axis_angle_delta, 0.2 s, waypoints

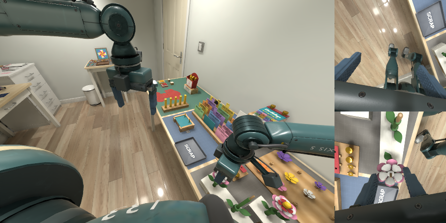R 333 -90 150, 0 -1 -100, -91 42 0, 50. L 353 222 341, 0 0 -100, 0 -100 0, 110. Base. Camera 110 29 551, 74 27 -62, 34 -94 0

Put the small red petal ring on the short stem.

right position: 0.0 -0.1 0.6; rotation: 0.28 -0.95 0.11 0.1
left position: 0.0 0.0 0.0
base: 0.0 0.0 0.0
